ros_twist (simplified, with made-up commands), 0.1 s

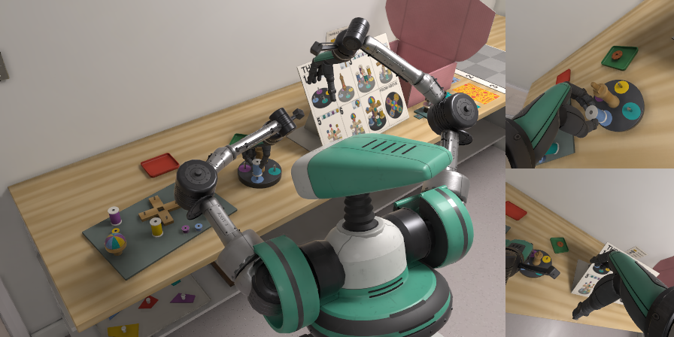R 573 -168 323, 0 0 -100, 100 0 0, 96, tips 15 -12 123, 21 106 124, 4 106 125, -13 107 122, -28 104 102. L 621 15 87, 0 0 -100, -91 -41 0, 21, tips 14 -29 124, 24 -66 125, 6 -64 125, -10 -43 56, -22 -42 51. Base. Camera -442 521 960, 72 -33 -61, -42 -91 -1

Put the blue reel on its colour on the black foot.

right_twist: {linear: {x: 0.000, y: 0.000, z: 0.000}, angular: {x: 0.00, y: 0.00, z: 0.00}}
right_gripper: {position: 0.096}
right_thumb: {thumb_x: 0.000, thumb_y: 0.000, thumb_z: 0.000}
right_index: {index_x: 0.000, index_y: 0.000, index_z: 0.000}
right_middle: {middle_x: 0.000, middle_y: 0.000, middle_z: 0.000}
right_ring: {ring_x: 0.000, ring_y: 0.000, ring_z: 0.000}
right_little: {little_x: 0.000, little_y: 0.000, little_z: 0.000}
left_twist: {linear: {x: -0.001, y: -0.003, z: -0.023}, angular: {x: 0.00, y: 0.00, z: 0.00}}
left_gripper: {position: 0.006}
left_thumb: {thumb_x: 0.000, thumb_y: 0.000, thumb_z: 0.000}
left_index: {index_x: 0.000, index_y: 0.000, index_z: 0.000}
left_middle: {middle_x: 0.000, middle_y: 0.000, middle_z: 0.000}
left_ring: {ring_x: 0.000, ring_y: 0.000, ring_z: 0.000}
left_little: {little_x: 0.000, little_y: 0.000, little_z: 0.000}
cmd_vel: {linear: {x: 0.000, y: 0.000}, angular: {z: 0.00}}
